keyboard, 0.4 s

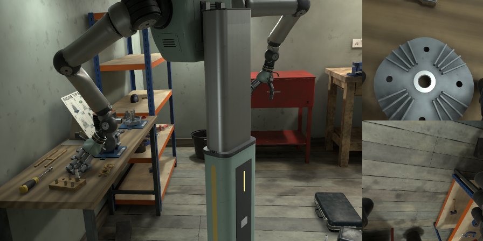R 419 393 1837, -23 96 13, -96 -21 -18, 117, tips 0 -68 145, 23 67 147, 0 67 147, -23 67 147. L -486 572 1393, -65 76 -1, -1 1 100, 126, tips 0 75 145, 23 -103 129, 0 -74 146, -23 -102 129. Base. Camera 596, -1 27 96, 100 5 0

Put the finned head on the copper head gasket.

L> f5 middle 0 1 0
